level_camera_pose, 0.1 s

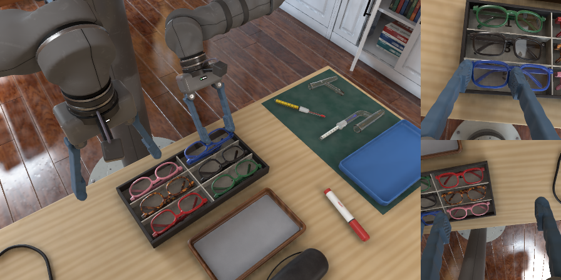R -159 480 334, 0 100 0, -81 0 -59, 124. L 13 646 563, 30 82 -48, -85 0 -53, 55. Camera 705, 0 77 64, 100 1 0
R460620333500600500419500441124 L503662391530582452415500447055

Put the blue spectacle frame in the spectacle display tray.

L503666391530583452415500447046
